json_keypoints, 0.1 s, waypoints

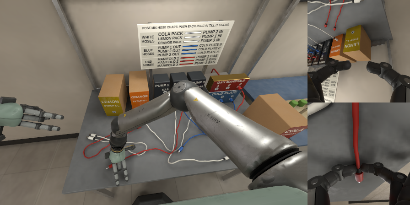R 362 173 2, -20 26 -95, -91 -40 8, 6, tips 0 -13 128, 23 102 129, 0 11 131, -23 102 130. L 492 387 331, 54 -39 -74, 58 82 -1, 26, tips 0 23 129, 23 -102 129, 0 -21 130, -23 -103 129. Base. Camera 132 -7 737, 66 -9 -74, -13 -99 0
{"right": {"points": [385.7, 142.1, 115.0, 373.4, 177.9, 0.4, 349.9, 167.5, 2.6], "thumb": [0.0, -12.9, 127.7], "index": [23.0, 102.3, 129.4], "middle": [0.0, 10.6, 131.0], "ring": [-23.0, 101.8, 130.0]}, "left": {"points": [427.4, 433.9, 420.5, 505.6, 405.9, 331.0, 479.3, 368.6, 331.2], "thumb": [0.0, 22.7, 128.8], "index": [23.0, -102.2, 129.3], "middle": [0.0, -20.6, 130.3], "ring": [-23.0, -102.9, 128.7]}, "base": [0.0, 0.0, 0.000]}

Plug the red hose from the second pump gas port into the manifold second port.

{"right": {"points": [384.4, 143.1, 114.1, 371.0, 178.5, -0.5, 348.7, 168.6, 1.7], "thumb": [0.0, -11.9, 126.7], "index": [23.0, 101.5, 130.0], "middle": [0.0, 4.2, 126.9], "ring": [-23.0, 102.0, 129.7]}, "left": {"points": [427.1, 433.8, 420.8, 505.4, 405.7, 331.3, 478.9, 368.2, 331.7], "thumb": [0.0, 22.7, 129.2], "index": [23.0, -101.9, 129.7], "middle": [0.0, -21.5, 130.4], "ring": [-23.0, -102.2, 129.0]}, "base": [-0.2, 0.0, 0.000]}
